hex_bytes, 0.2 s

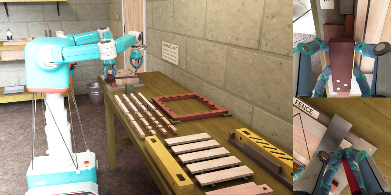R -70 381 1814, 3 95 31, 5 31 -95, 0, tips 0 -5 123, 7 0 124, 0 9 123, -8 0 122. L -259 447 1866, -2 100 1, 47 0 88, 50, tips 0 32 122, 33 0 122, 0 -32 122, -32 0 122. Base. Camera 508, 0 31 95, 100 2 0

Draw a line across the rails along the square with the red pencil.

8747DB813800800800FFF80080080080080080080080080080280080D800800800800800800B80800800800800800800800800800800800800800800800
